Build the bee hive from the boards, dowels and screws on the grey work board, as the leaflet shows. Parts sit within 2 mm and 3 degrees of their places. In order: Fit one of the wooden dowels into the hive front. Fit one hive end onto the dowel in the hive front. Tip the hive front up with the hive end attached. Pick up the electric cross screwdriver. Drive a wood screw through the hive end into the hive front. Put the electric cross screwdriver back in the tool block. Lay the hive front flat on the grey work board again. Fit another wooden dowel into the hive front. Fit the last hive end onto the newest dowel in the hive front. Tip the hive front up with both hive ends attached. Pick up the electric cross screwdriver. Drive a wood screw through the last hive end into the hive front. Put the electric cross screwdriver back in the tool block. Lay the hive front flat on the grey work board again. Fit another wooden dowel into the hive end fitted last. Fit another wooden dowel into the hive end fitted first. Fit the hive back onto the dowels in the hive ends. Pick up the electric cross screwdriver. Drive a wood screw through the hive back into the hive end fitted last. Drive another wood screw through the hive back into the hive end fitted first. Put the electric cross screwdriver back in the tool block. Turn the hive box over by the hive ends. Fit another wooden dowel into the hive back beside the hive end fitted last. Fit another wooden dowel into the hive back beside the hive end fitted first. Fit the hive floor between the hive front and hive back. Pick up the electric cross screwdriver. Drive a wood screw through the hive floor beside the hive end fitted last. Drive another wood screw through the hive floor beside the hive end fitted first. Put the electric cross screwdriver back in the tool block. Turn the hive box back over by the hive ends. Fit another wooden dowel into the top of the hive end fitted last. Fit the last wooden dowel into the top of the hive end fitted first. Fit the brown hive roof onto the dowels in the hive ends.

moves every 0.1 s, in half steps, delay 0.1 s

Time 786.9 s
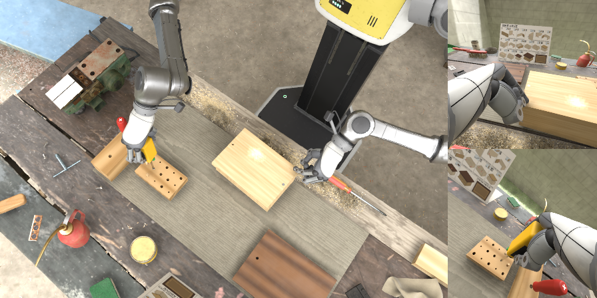C566 R445770366502600498447500415035t514525633i525577635m507577634r489547560e462716478 L558787356437578505519509598000t522452587i520457630m506453581r489457572e680754359

R500462500t499541484e495478495 Li499498501
R502450500t499541483e493470495 Li499498501
R508438503t499541483e492464497
R523436507t499541483
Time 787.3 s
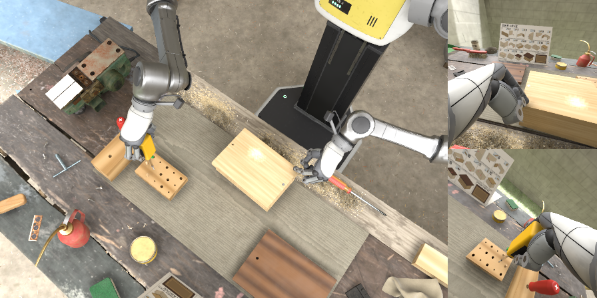C566 R445762366502600498447500415035t514525633i525577635m507577634r489547560e460710478 L558787356437578505519509598000t522452587i520457630m506453581r489457572e680754359

R554444513t499541483
R587460519t499541483
R602466523t498541483
R604468523t498541483
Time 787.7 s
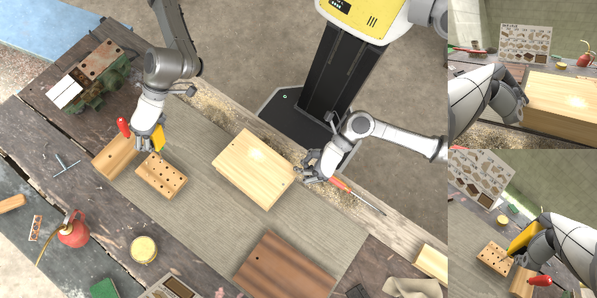C566 R459752369502600498447499415035t514525633i525577635m507577634r489547560e459707481 L558787356437578505519509598000t522452587i520457630m506453581r489457572e680754359

R604468523t498541483
R604470523t498541483
R604468521t498541483e503490475
R602468523t498541484 Li499499501
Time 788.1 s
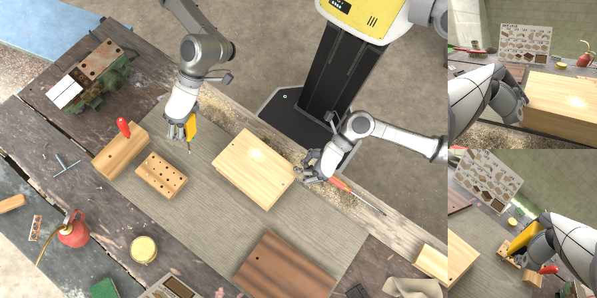C566 R478746373502600497447499415035t514525633i525576635m507577634r489547560e459707480 L558787356437578505519509598000t522452587i520457630m506453581r489457572e680754359

R602468523t498541484
R600474521t498541483
R587488519t498541483
R569502515t498541483
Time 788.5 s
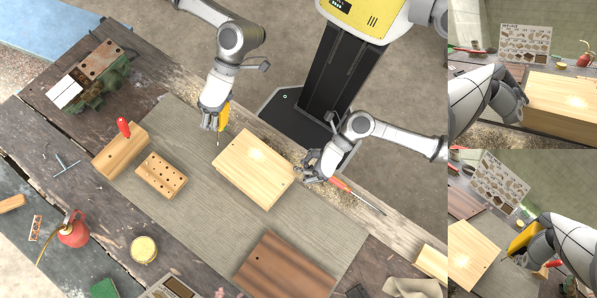C566 R500740378502600497447499415035t514525633i525576635m507577634r489547560e461706472 L558786356437578505519509598000t522453587i520458631m506453581r489457572e680754359

R537510507t498541484m499480493 Li499498501
R510512503t498541484 Li499497501
Rt497541483i498478493
R500500502t497541483 Li499496501
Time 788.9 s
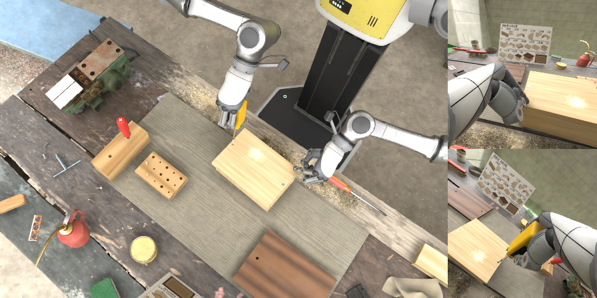C566 R509742380502600498447499415035t514525633i525576635m507577635r489547560e463709468 L558786356437578505519509598000t522453587i520458630m506453581r489457572e680754359

Rt497541483 Li499494502
Rt497541483
R500498502t497541483m499480492
R500502502t497541483
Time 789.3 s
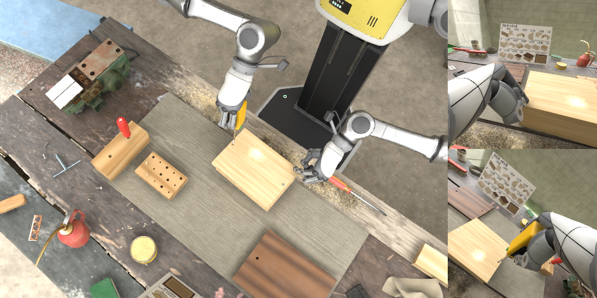C566 R509743380502600498447500415035t514525633i526576635m508577635r489547560e463709468 L558787356437578505519509598000t522452587i520457630m506453581r489457572e680754359

R498506502500502500500t497541483 Li499496502
R498506502t497541483
R500508502t497541483 Li499497502
R500508502t497541483 Li499498502
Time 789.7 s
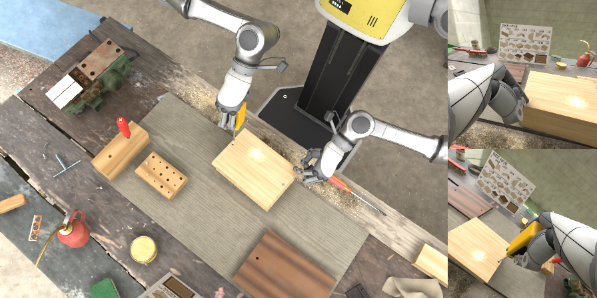C566 R509745380502600498446500416035t514525633i526576635m508577635r489547560e463711468 L558787356437578505519509598000t522452587i520457630m506453581r489457572e680754359

R500508502t497541483 Li499499501
R500512502t497541483
R500516502t497541483e501508504
R500516502t497541483e501508504 Li499497501
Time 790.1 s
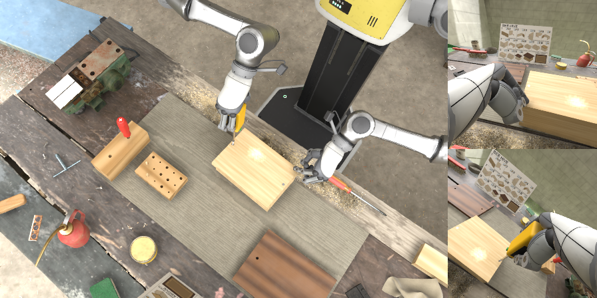C566 R509747380502600498446500416035t514525633i526576635m508577635r489547560e463712469 L558787356437578505519509598000t522452587i520458630m506453581r489457572e680754359

R500514502t497541483e502508502
R502508502t497541483e502502498
Rt497541484
Rt497541484
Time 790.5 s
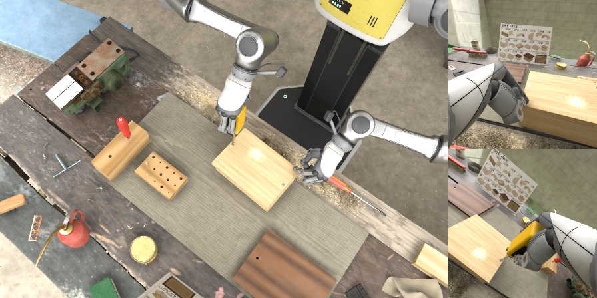C566 R509750380502600498446499416035t514525633i526576635m508577635r489547560e463713469 L558787356437578505519509598000t522452587i520457630m506453581r489457572e680754359

R498502502500500500500t497541484 Li499499501
Rt497541484
R500508502t497541484
R500514502t497541484
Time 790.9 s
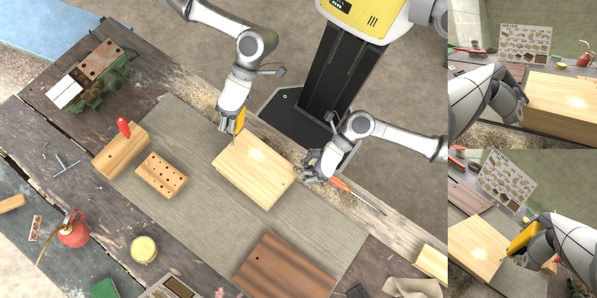C566 R509750380502600498446499416035t514525633i526576635m508577634r489547560e463713469 L558786356437578505519509598000t522452587i520458630m506453581r489457572e680754359

R500518502t497541484
R500524502t497541484i497479494
R500526502t505542483 Li499498501
R500528502t505542484
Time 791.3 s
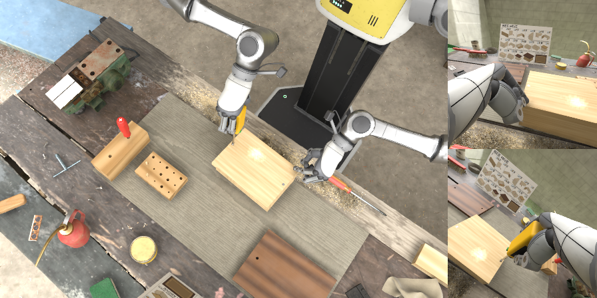C566 R509750380501600497447498416035t514525633i527576635m508577634r489547560e463714469 L558786356437578505519509598000t522452587i520457631m506453581r489457572e680754359

R498528502t505542484 Li499498501
Rt505542484 Li499497501
Rt505542484
Rt505542484 Li499496501
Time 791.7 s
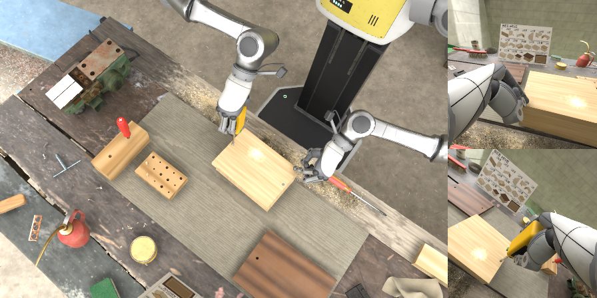C566 R509750380501600497447499415035t514525633i526576635m508577634r489547560e463714469 L558786356437578505519509598000t522452587i520456631m506453581r489457572e679754359

Rt505542484
Rt505542484
Rt505542484 Li499497502
R500526502t505542484
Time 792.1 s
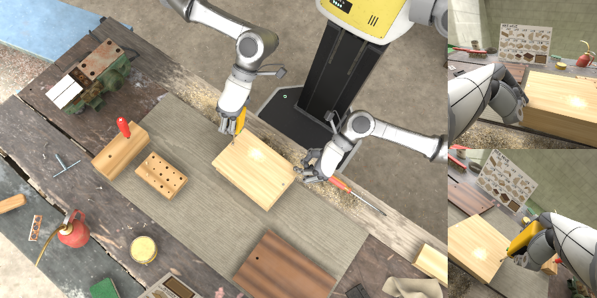C566 R509751380502600498447499415035t514525633i527576635m508577634r489547560e463714469 L558786356437578505519509598000t522452587i520456630m506453581r489457572e679754359

R501528504t505542484 Li499498501
R499528504t505542484
R499528504t505541484
R499528504t505541484
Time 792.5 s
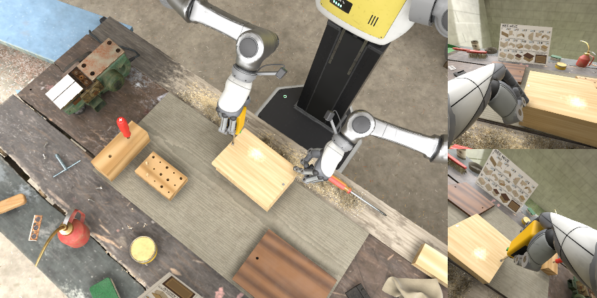C566 R509751380502600497447499415035t514525633i527576635m508577634r489547560e463714469 L558786356437578505519509598000t522452587i520456631m506453581r489457572e679754359

R499528504t505541484 Li499499501
R499528504t505541484 Li500499501
R499528504t505541484
R499528504t505541484
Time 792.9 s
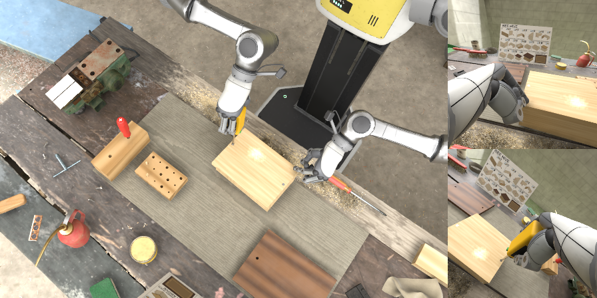C566 R509752380502600497447498415035t514525633i527576635m509577634r489547560e463715470 L558786356437578505519509598000t522452587i520457631m506453581r489457572e679754359

R499528504502502500500t505541484
Rt505541484
Rt505541484 Li499498501
Rt505541484
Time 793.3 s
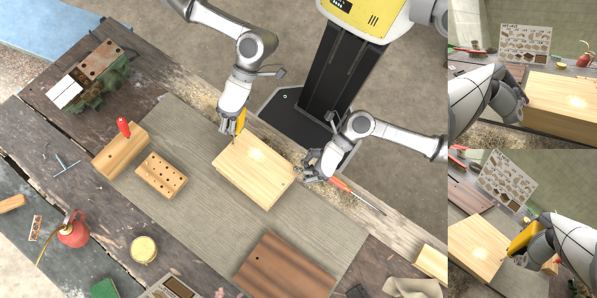C566 R509752380501600497447498415035t514525633i527576635m509577634r489547560e463715470 L558786356437578505519509598000t522452587i520457631m506453581r489457572e680754359

Rt505541484
R498528502t505541484 Li499497501
R499528504t505541484
R501528504t505541484 Li499496501
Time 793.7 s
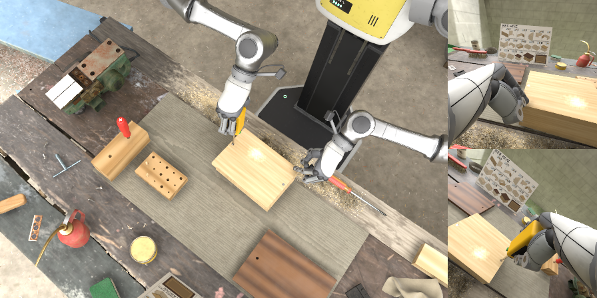C566 R509752380501600497447498415035t514525633i527576635m509577634r489547560e463715470 L558786356437578505519509598000t522452587i520457631m506453581r489457572e679754359

R499530504t505541484
R499530504t505541484
R499530504t505541484
R499530504t505541484
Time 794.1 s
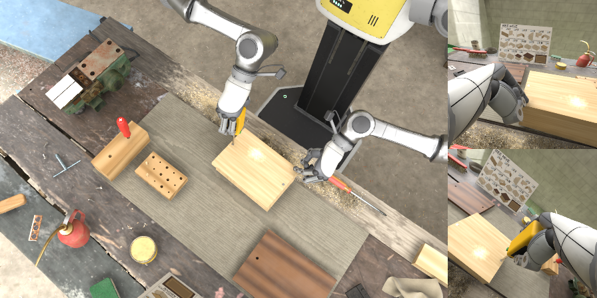C566 R509753380501600497447498415035t514525633i527576635m509577634r489547560e464715470 L558786357437578505519509598000t522452587i520456630m506453581r489457572e679754359

R499530504t505541484 Li499498501
R499530504t505541484 Li499499501
Rt505541484
Rt505541484 Li500500501
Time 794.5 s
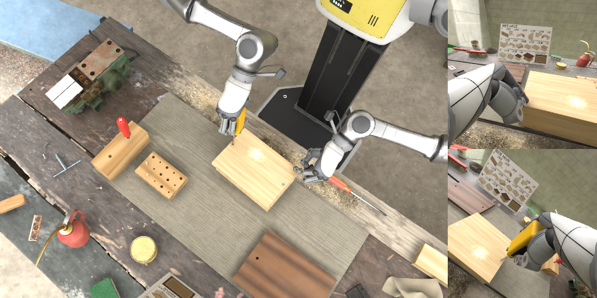C566 R509753380501600497447498415035t514525633i527576635m509577634r489547560e464716470 L558786356437578505519509598000t522452587i520456631m506453581r489457572e679754359

Rt505541484 Li500501500
Rt505541484
R499528504t505541484
R499528504t505541484
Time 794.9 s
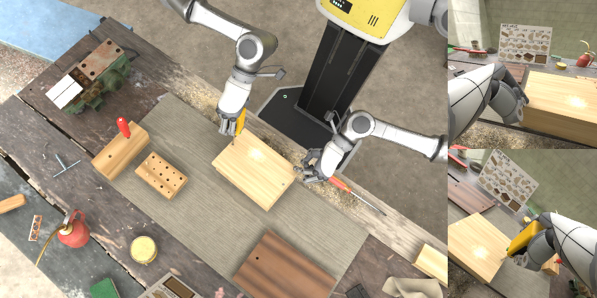C566 R509753380501600497448498415035t514525633i527576635m509577634r489547560e464716470 L558786356437578505519509598000t522452587i520457631m506453581r489457572e679754359

R499530504t505541484 Li499499500
Rt505541484
Rt505541484 Li499498501
R499530504t505541484
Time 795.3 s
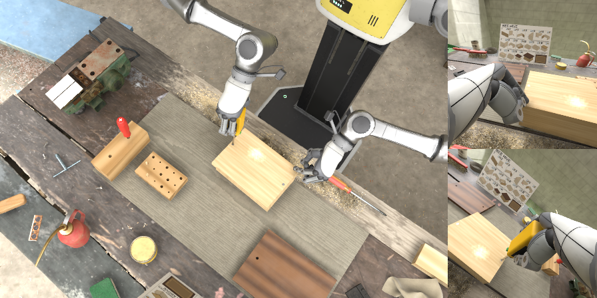C566 R509754380501600497448498415035t514525633i527575635m509578634r489547560e464716470 L558786356437578505519509598000t522452587i520457631m506453581r489457572e679754359

Rt505541484
Rt505541484
R497532504t505541484
Rt505541484
Rt505541484 Li499498501
R499532504t505541484
Rt505541484 Li499497501
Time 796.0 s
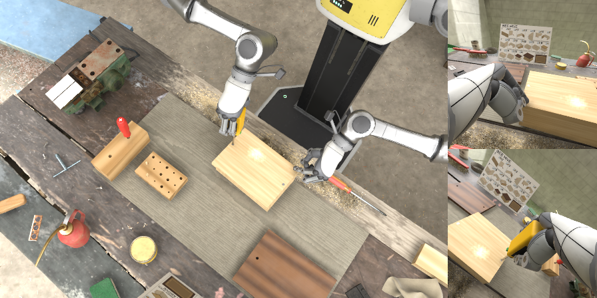C566 R509754380501600497449498414035t515525633i527576635m509578634r489547560e463716471 L558786357437578505519509598000t522452587i520457631m506453581r489457572e679754359

Rt505541484
R499524504t505541484 Li499496501
R499508504t505541484
R497492504t505541484
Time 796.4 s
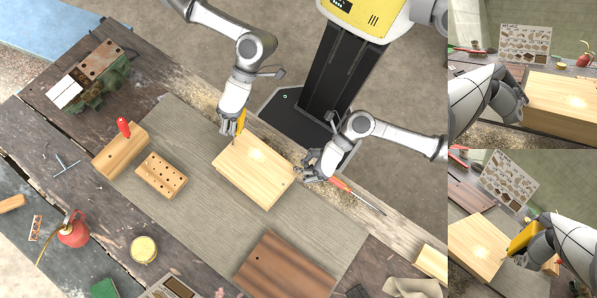C566 R509753380501600497448498414035t515525633i528576635m509578634r489547560e463716471 L558786356437578505519509598000t522452587i520457630m506453581r489457572e679754359

R499476504t505541484 Li499497502
R503468504t504541483i496478493
R503470504t504541483 Li499496502
R500482502t504541483
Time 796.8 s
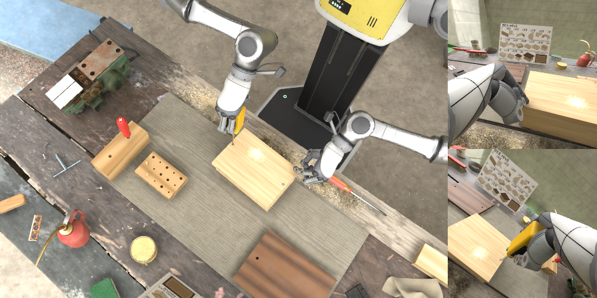C566 R509749381502600498447499416035t515525633i526577635m508577634r489547560e463713470 L558787356437578505519509598000t522452587i520458630m506453581r489457572e680754359

Rt504541483
R500498500t504541483
Rt504541483 Li499498502
Rt504541483
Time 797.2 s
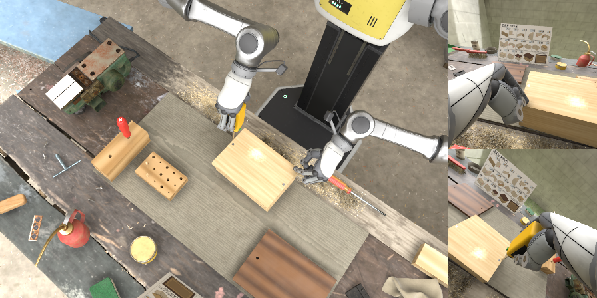C566 R509748380502600498446499416035t515525633i525577635m508577634r489547560e463713469 L558787356437578505519509598000t522452587i520457630m506453581r489457572e680754359

Rt504541483 Li499498501
Rt503541483 Li500499500
R500500502t503541483 Li499498500
R500500502t503541483 Li499496502
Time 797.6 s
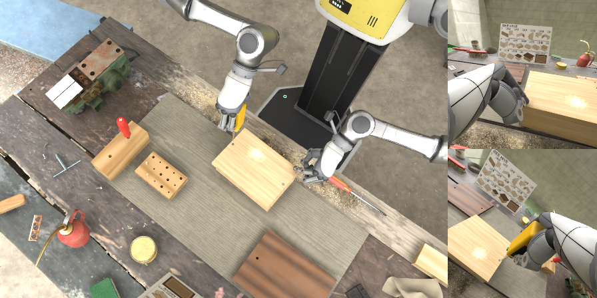C566 R509748381502600498446499416035t514525633i525577635m508577634r489547560e463713469 L558787356437578505519509598000t522453587i520458630m506453581r489457572e680754359

Rt503541483
Rt503541483
Rt503541483
Rt503541483 Li499495502
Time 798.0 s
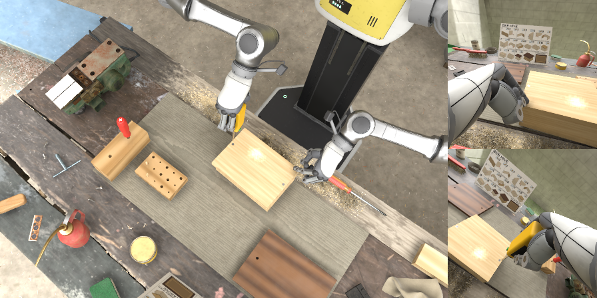C566 R509748381502600498446499416035t514525633i525577635m508577634r489547560e463713469 L558786356437578505519509598000t522452587i520458630m506453581r489457572e680754359

R496496501t502541483 L501512504
R476486499t502541483 L504496501e499490492
R451478498t502541483i498478493 L508476497i498495502e502480484
R427486495t502541483 L508460487504500503500i499496502
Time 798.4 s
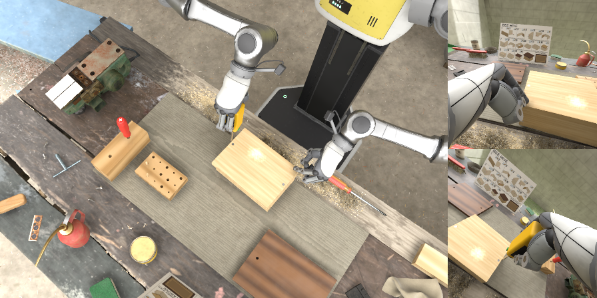C566 R505747380502600498446499416035t514525633i525577635m508577634r489547560e462710472 L558786356438578506519508598000t522452587i520454632m506453581r489457572e680752357

R411498496t502541483 L511462476511498507500i499496502
R403506497t502541483e488486548 L511490460517494510500i499496502
R403508497t502541483e491486539 L507520449524492515500
R402508495t502541483e493488535 L507536445527492519500
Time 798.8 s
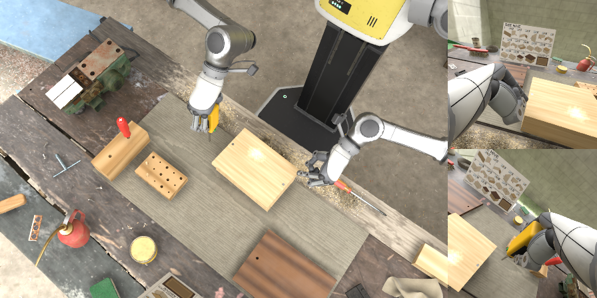C566 R485747379502600499446500416035t514525633i526576635m508577634r489547560e459707482 L560781349433573512516499599000t522452587i519449634m506453581r489457572e686747356

R402508493t501541483e495492527 L509538444527490519500
R402508493t501541483e497494521 L509538444526490517500
R402506495t501541483e498494512 L507540445526490517500
R402506495t501541483e499496506 L507540445529490518500
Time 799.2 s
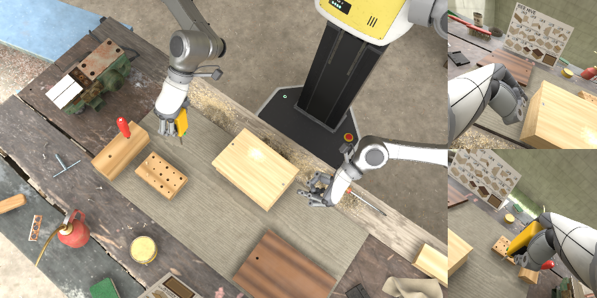C566 R464750377502600499446500416035t514525633i526576635m508577634r489547560e458705487 L560789337423561521511480597000t522452587i519448635m506453581r489457572e690747359

R402508495t501541483e500498500 L505538447527492519500
R402508495t501541483e501500492 L493534463524492515500
R402506495t501541483e500496486 L480530484520492514500
R402506495t501541483 L476516501511496509500
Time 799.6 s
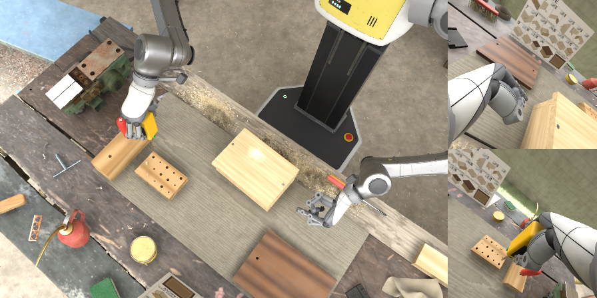C566 R442752375502600499446500416035t514525633i526576635m508577634r489547560e458704487 L559797328415546527509463592000t522452587i519448635m506453581r489457572e688751361

R402508495t501541483 L481504513
R404506492t501541483
R408508494t500541484 L499500506
R425516496t500541484
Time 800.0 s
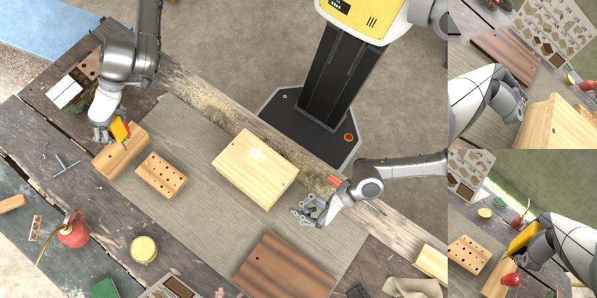C566 R420754373503600499446500416035t514525633i526576635m508577634r489547560e459704480 L555798329414543527509460591000t522452587i519448635m506453581r489457572e686753361

R447524497t500541483
R475522497t500541483
R494514501t500541483
R504506501t500541484
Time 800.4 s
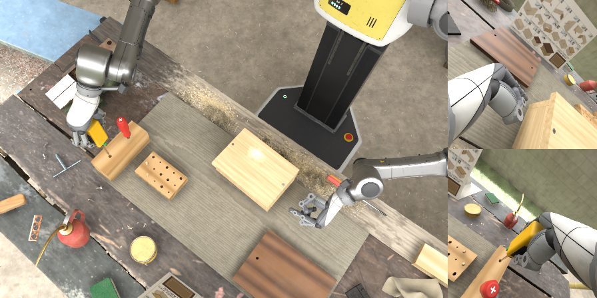C566 R410759373502600498446500416035t514525633i526576635m508577634r489547560e460705476 L555798329414543527509460591000t522452587i519448635m506453581r489457572e686753361

Rt500541484
Rt500541484
Rt500541483
Rt500541483
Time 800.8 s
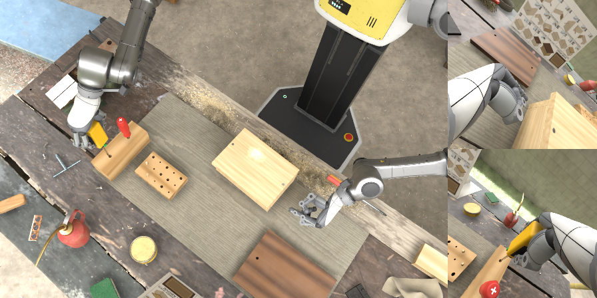C566 R410760373502600498446499416035t514525633i526576635m508577634r489547560e460706476 L555798329414543527509460591000t522452587i519448635m506453581r489457572e686753361

Rt500541484
R504494501t499541484
R504492501t499541484
Rt499541484
Rt499541484
Rt499541484
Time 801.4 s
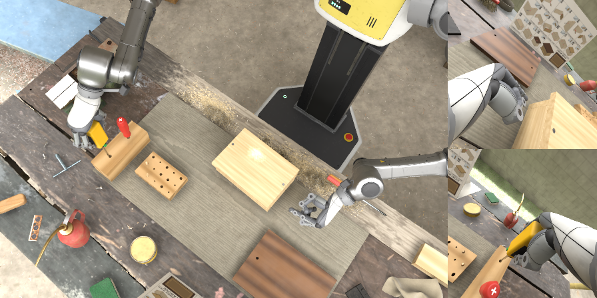C566 R411760372502600498446499416035t514525633i526576635m508577634r489547560e460706476 L555798329414543527509460591000t522452587i519448635m506453581r489457572e686753361

Rt499541484
R504498503t499541484
R504502503t499541484
R503508504t499541484
R502510502t499541484
R502516502t498541484
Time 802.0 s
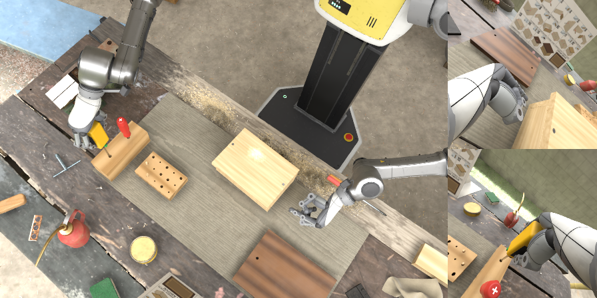C566 R411762373502600498446499416035t514525633i526576635m508577634r489547560e460707476 L555798329414543527509460591000t522452587i519448635m506453581r489457572e686753361

R502522502t498541484
R503532504t498541484
R503538504t498541484
R502540502t498541484
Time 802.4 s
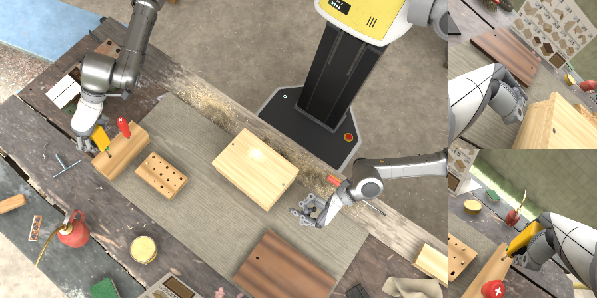C566 R411768373502600498446500416035t514525633i526576635m508577634r489547560e461711476 L555798329414543527509460591000t522452587i519448635m506453581r489457572e686753361

R502536502t498541484e508516487
R502528502498502502500t498541484e504512485
R502520502t498541484
R504512501t498541484
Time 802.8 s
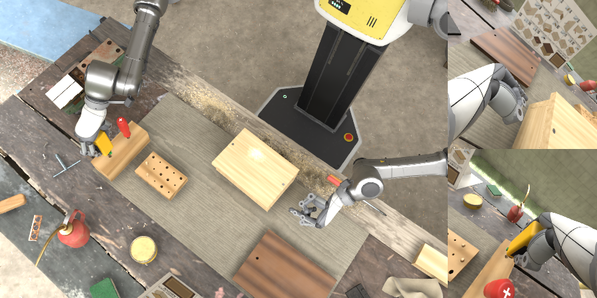C566 R411777373502600498446499416035t514525633i526576635m508577635r489547560e462714475 L555798329414543527509460591000t522452587i519448635m506453581r489457572e686753362

Rt498541484
R502496502t498541484
Rt497541484
Rt497541484
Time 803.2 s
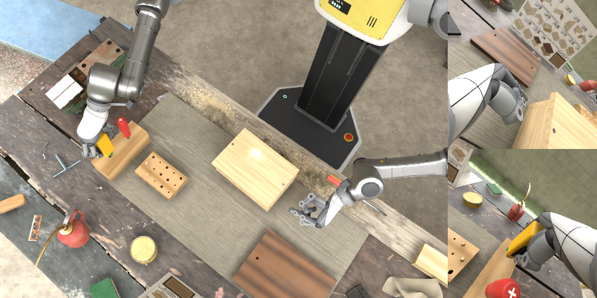C566 R411778373501600498446499416035t514525633i526576635m508577635r489547560e462715475 L555798329414543527509460591000t522452587i519448635m506453581r489457572e686753362

Rt497541484
R502498502500500500500t497522494i499489498m499490497
Rt500499500i500499500m500499500
Ri500501500m500501500
R502498502
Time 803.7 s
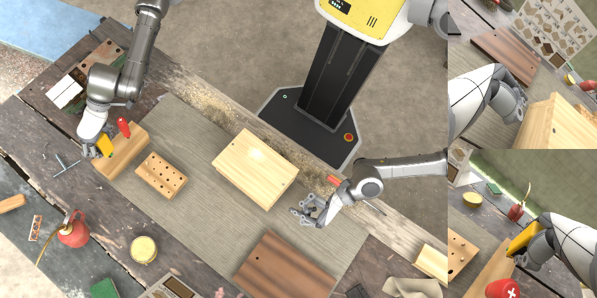C566 R411778373502600498446499416037t514524633i527577635m508578635r489547560e462715474 L555798329414543527509460591000t522452587i519448635m506453581r489457572e685753362

Rt500501500i500501500m500501500
Rt500500499i500501500m500501500
Rt499496500i500505500m500505500r500500501
Rt499491500i499508500m499509500r500498505
Rt498489501i499510500m499511500r501497507
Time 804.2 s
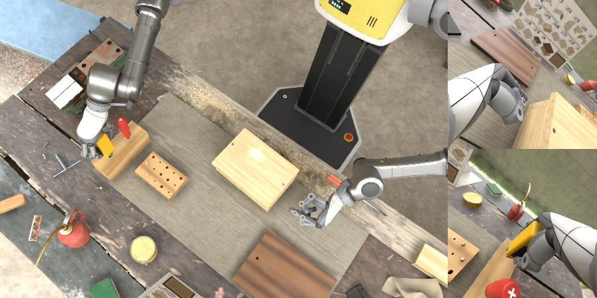C566 R411778373501600498446499416048t513519633i526583635m508584635r489546562e462715475 L555798329414543527509460591000t522452587i519448635m506453581r489457572e685753361

Rt498491500i499510500m499510500r501497507
Rt499495500i500506500m499505500r500499506
Rm500501500
hold
